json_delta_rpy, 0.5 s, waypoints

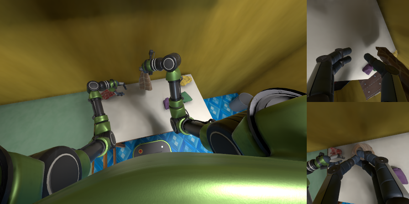R 581 -52 356, 58 21 -79, 1 -97 -25, 0, tips 0 -3 145, 12 5 147, -12 -1 146. L 598 139 143, 8 -48 -88, 58 -69 43, 30, tips 0 24 145, 12 -23 146, -12 -23 147. Base. Head -11 63. Camera 96 -12 853, 44 -9 -89, -19 -98 0

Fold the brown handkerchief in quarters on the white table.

{"right": {"position": {"x": -4.8, "y": -32.0, "z": 1.9}, "rotation": {"roll": -3.0, "pitch": -3.2, "yaw": 11.7}, "thumb": {"thumb_x": 0.0, "thumb_y": 23.5, "thumb_z": -14.7}, "index": {"index_x": 0.0, "index_y": -21.2, "index_z": -11.4}, "middle": {"middle_x": 0.0, "middle_y": -18.0, "middle_z": -10.3}}, "left": {"position": {"x": -18.6, "y": -42.3, "z": 10.3}, "rotation": {"roll": -13.4, "pitch": 13.1, "yaw": 9.2}, "thumb": {"thumb_x": 0.0, "thumb_y": 0.2, "thumb_z": 0.1}, "index": {"index_x": 0.0, "index_y": -0.3, "index_z": 0.7}, "middle": {"middle_x": 0.0, "middle_y": -0.3, "middle_z": 0.1}}, "head": {"pan": -0.1, "tilt": 0.0}}
